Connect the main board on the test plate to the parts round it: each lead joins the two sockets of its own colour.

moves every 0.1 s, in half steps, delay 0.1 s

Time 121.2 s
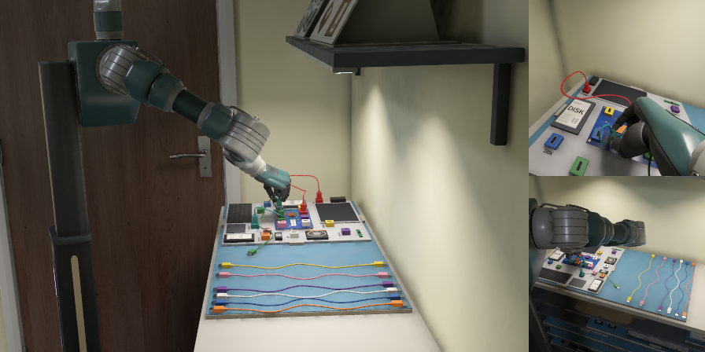C513 R505624728505590543600497495004t515533624i515560626m506545563r490543557l478542551e483560629

R497504500
R499504501
R500504500t501510497i502489496
R499504501t501512497i502487496r499500499
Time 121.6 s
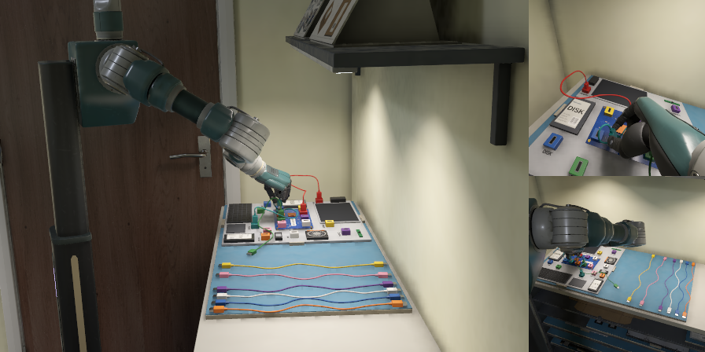C513 R506624728505590544600497495004t515534624i515560626m506545563r490543557l478542551e483560629

R497506500t501514496i502486495m500500499
R497506500t501516495i502485495
R497506500497500500500t501517494i503483493
R496504498486500499500i503482493
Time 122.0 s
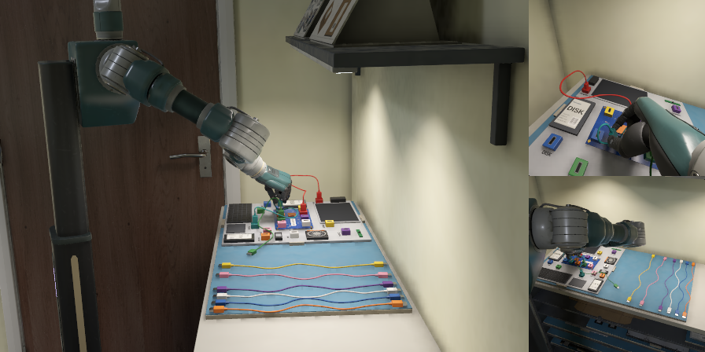C513 R506625729505590544600497495003t515534624i516560626m507545563r490543556l478542551e483560629

R495504497475498499500t501517494e515486529
R496504496469496498500
R496504496467498500500
R496504493465498499500
